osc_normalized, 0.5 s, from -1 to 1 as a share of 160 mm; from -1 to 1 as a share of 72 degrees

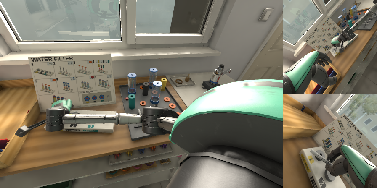R 606 -89 70, 29 -17 -94, 93 -18 32, 6, tips 15 36 124, 23 58 125, 5 57 125, -10 40 57, -21 40 52. L 496 155 262, -1 -1 -100, -58 81 0, 50, tips 15 -14 124, 21 -79 125, 4 -79 125, -12 -80 122, -27 -82 109. Base. Head -45 37. Camera 93 -62 542, 52 -57 -64, -71 -70 5

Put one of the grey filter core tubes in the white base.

[0.001, -0.002, 0.112, 0.235, 0.016, 0.060, 1.00, -0.008, 0.000, 0.001, 0.000, 0.000, 0.000, 0.000, 0.000, 0.000, -0.002, 0.008, -0.006, 0.000, 0.000, 0.000, 0.000, 0.000, 0.000, 0.000, 0.000, 0.000, -0.05, 0.000, 0.000, 0.000, 0.000, 0.000, 0.000, 0.000, 0.000, 0.000, 0.000, 0.000, 0.000, 0.000, 0.000, 0.000, 0.000, 0.000, 0.000, 0.000, 0.000]
